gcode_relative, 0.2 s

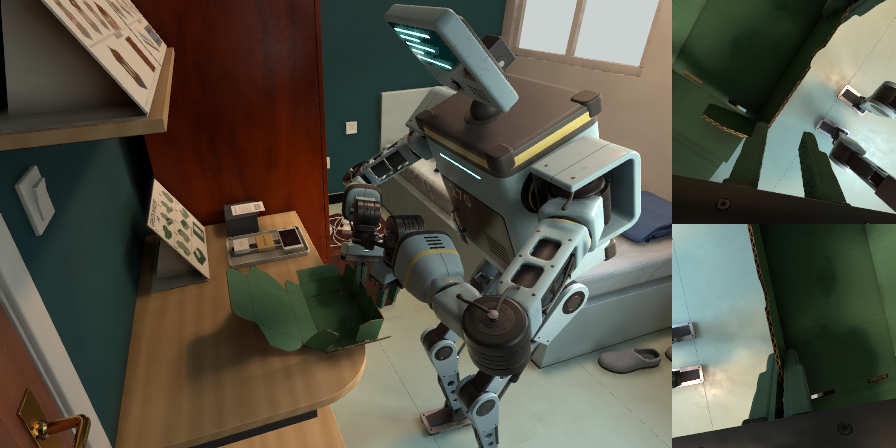R 388 -72 798, 26 37 -89, 96 -1 28, 3. L 367 66 858, 11 -15 -98, -94 -34 -6, 30. Base. Camera 709 795 1517, -25 -84 -49, -95 31 -3

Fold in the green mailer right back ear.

T1 G91 G1 X0.0 Y0.0 Z0.0 A0.0 B0.0 C0.0 S0.4
T2 G91 G1 X1.0 Y-7.2 Z-1.7 A2.2 B-2.0 C-3.4 S30.0
